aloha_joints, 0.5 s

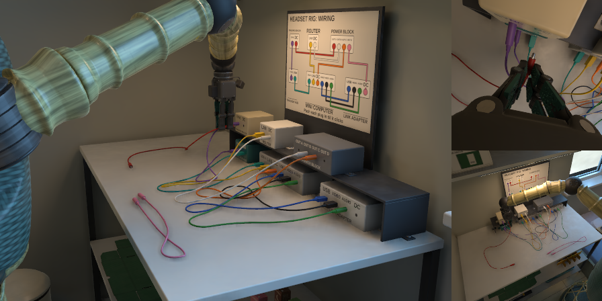R joints 114 3 52 64 -51 -72 67, 904 87 140, 1 0 -100, -36 -93 0, 10. Torso joints 561. Camera -192 -1020 464, 68 69 -26, 71 -71 -1
[1.986, 0.058, 0.906, 1.110, -0.896, -1.249, 1.170, 0.09, 0.561]

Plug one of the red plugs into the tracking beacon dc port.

[1.962, 0.041, 0.901, 1.032, -0.886, -1.271, 1.124, 0.00, 0.561]
